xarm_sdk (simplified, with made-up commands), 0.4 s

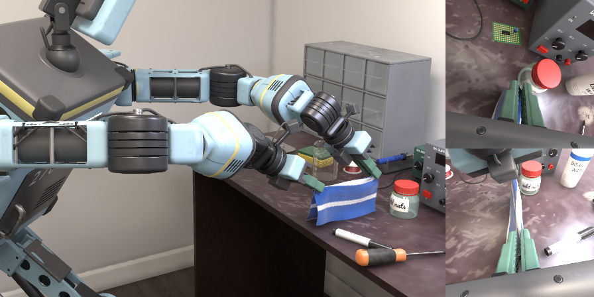R 662 158 844, 65 51 -56, 71 -66 23, 6. L 779 280 844, 59 32 -74, 70 -66 28, 6. Camera 799 -1034 1327, -27 91 -32, 96 28 0
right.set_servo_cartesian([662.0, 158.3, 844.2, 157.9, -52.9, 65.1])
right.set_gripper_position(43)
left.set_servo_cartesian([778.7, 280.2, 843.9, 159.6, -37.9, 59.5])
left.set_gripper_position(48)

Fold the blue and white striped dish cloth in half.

right.set_servo_cartesian([670.5, 151.4, 849.8, 155.6, -52.2, 67.0])
right.set_gripper_position(32)
left.set_servo_cartesian([786.6, 272.9, 849.6, 156.5, -37.5, 61.4])
left.set_gripper_position(38)
